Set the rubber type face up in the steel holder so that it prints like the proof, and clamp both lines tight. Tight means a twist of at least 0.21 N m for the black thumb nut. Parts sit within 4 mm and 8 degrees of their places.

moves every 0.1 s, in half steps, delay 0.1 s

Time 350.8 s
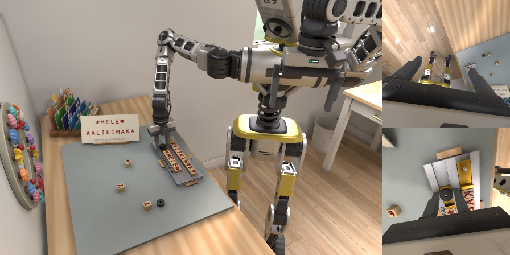C533 R471683491500600500586500551034e478584548 L564576387500600500401500516110e625535423

R500500500500392500500
R500500500500390500500e481472475
R500498500500390500500
R500500500500392500500
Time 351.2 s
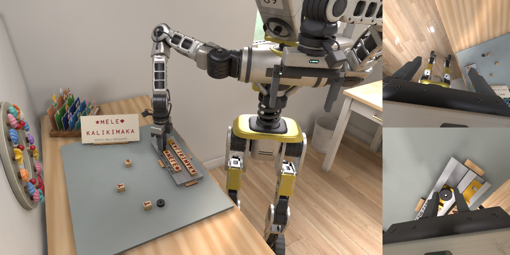C533 R471683491500600500522500598034e473577542 L564576387500600500401500516110e625535423

R500500500500392500500
R500500500500390500500
R500500500500390500500
R500500500500392500500e486480472
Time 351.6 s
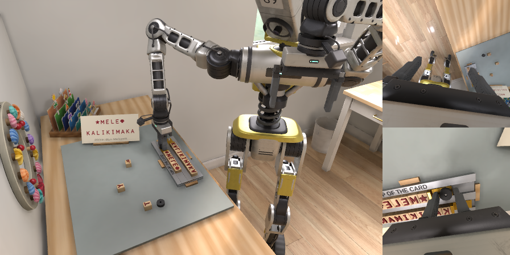C533 R471683491500600500444500583034e469571535 L564576387500600500401500516110e625535423

R498500500500392500500
R498500500500390500500
R500500500500390500500
R500500500500392500500
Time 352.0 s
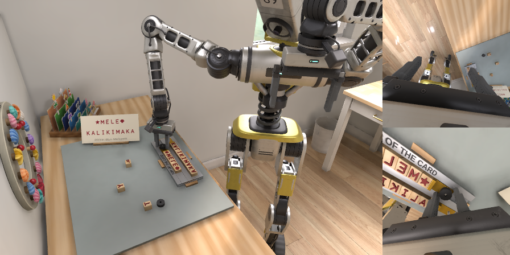C533 R471683491500600500401500516034e466566528 L564576387500600500401500516110e625535423

R500500500500392500500
R500500500500390500500
R500500500500390500500
R500500500500392500500
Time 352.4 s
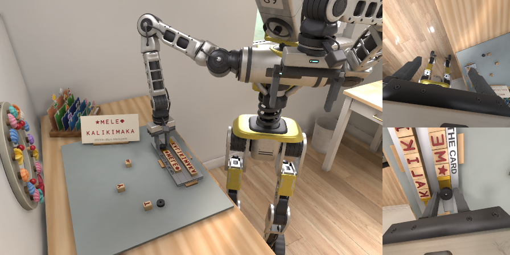C533 R471683491500600500421500439034e463562520 L564576387500600500401500516110e625535423

R500500500500392500500
R500500500500390500500
R500500500500390500500
R500500500500392500500
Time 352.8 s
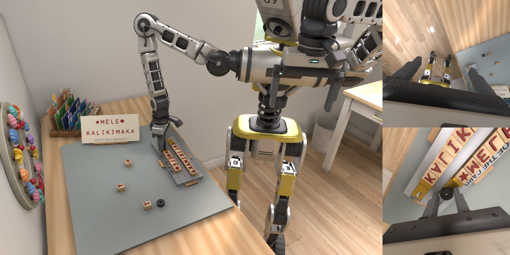C533 R471683491500600500491500400034e462560512 L564576387500600500401500516110e625535423

R500500500500392500500
R500500500500392500500
R500500500500392500500e498496480
R500500500500392500500e499498494
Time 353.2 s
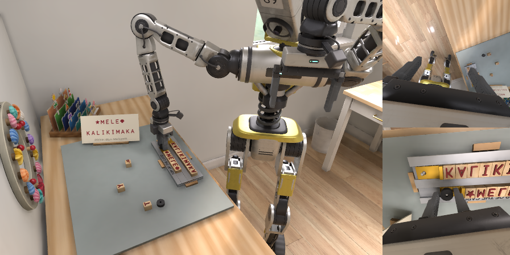C533 R471683491500600500566500425034e461558505 L564576387500600500401500516110e625535423

R500498500500392500500e500498500
R500500500500394500500e500500500
R498500500500404500500e500500500
R498500500500420500500
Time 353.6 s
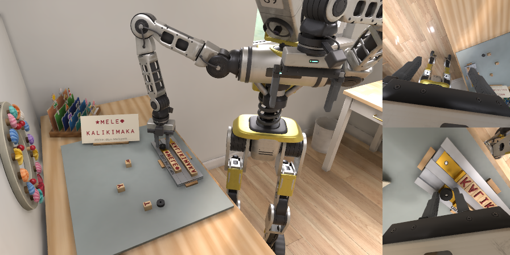C533 R471683491500600500600500494034e460558504 L564576387500600500401500516110e625535423

R500500500500454502500
hold
hold
R500500500500500500466
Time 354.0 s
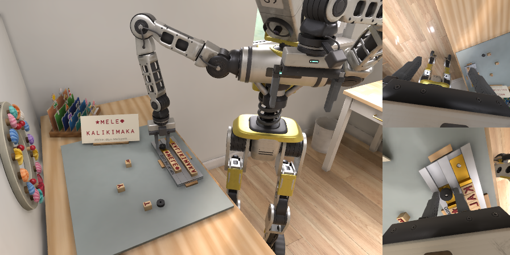C533 R471683491500600500597500523034e460558503 L564576387500600500401500516110e625535423

hold
hold
hold
R500500500500504498500
R500500500500516498500
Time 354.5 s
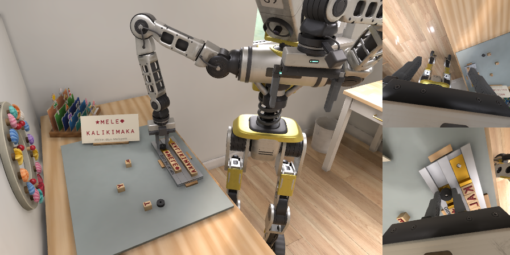C533 R471683491500600500597500523026e460558503 L564576387500600500401500516110e625535423

R500500500500534500500
R500500500500566500500
R500500500500592500500
R498500500500604500500
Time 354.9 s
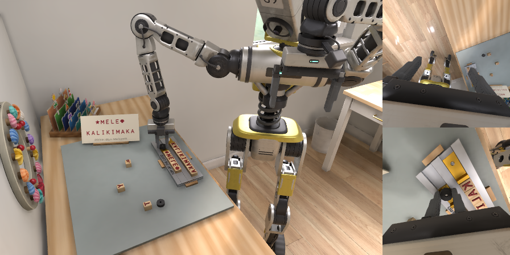C533 R471683491500600500600500496026e461558505 L564576387500600500401500516110e625535423

R498500500500606500500
R498500500500606500500
R498500500500606500500
R498500500500606500500
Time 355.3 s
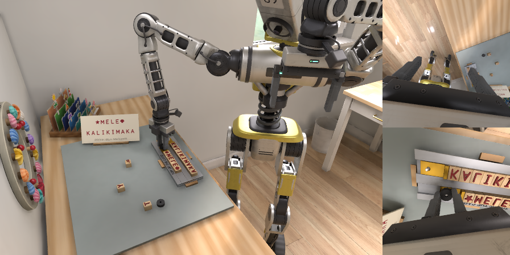C533 R471683491500600500567500426026e462560513 L564576387500600500401500516110e625535423

R498500500500606500500
R498500500500606500500
R498500502500606500500e514518540
R498500502500606500500
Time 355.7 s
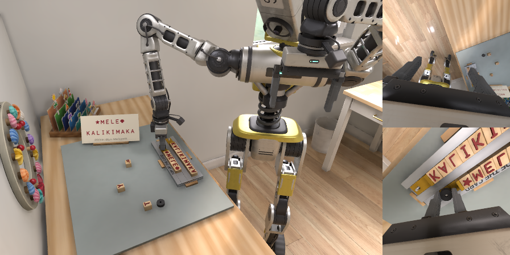C533 R471683491500600500494500400026e463563520 L564576387500600500401500516110e625535423

R498500502500606500500
R498500502500606500500
R498500502500606500500
R498500502500608502500e515522538
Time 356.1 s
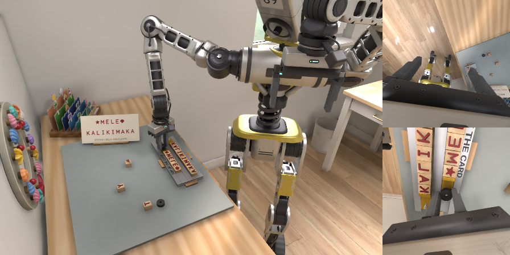C533 R471683491500600500425500434026e466566528 L564576387500600500401500516110e625535423

R499500504500608502500
R499500504500606500500
R499500504500606500500
R501500504500606500500e521526535
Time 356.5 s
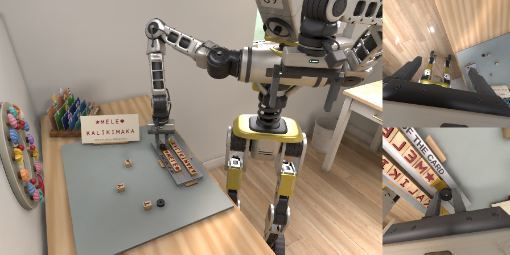C533 R471683491500600500400500508026e469571535 L564576387500600500401500516110e625535423

R501500504500606500500
R501500504500606500500
R501500504500606500500e522528530
R501500504500606498500
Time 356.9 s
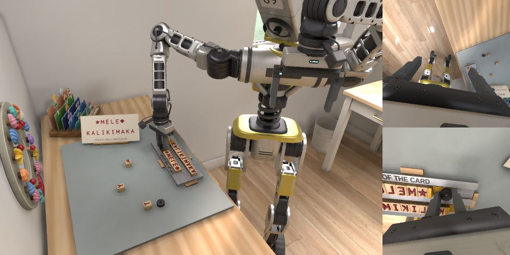C533 R471683491500600499436500577026e473577542 L564576387500600500401500516110e625535423

R503500504500606498500
R502500502500608498500e513518514
R502500502500604498500e505506505
R502500502500584498500e500500498
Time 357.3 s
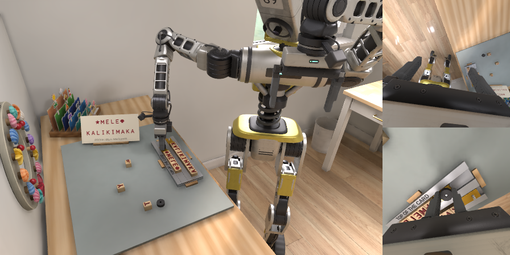C533 R471683491499600500510500599026e477582547 L564576387500600500401500516110e625535423

R502500502500560498500
R502500502500532500500
R502500502500512500500
hold
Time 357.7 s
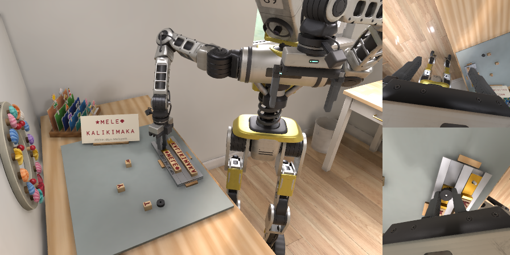C533 R471683491500600500554500584026e478583547 L564576387500600500401500516110e625535423

hold
R502500502500498500510
R502500502500498500508
hold
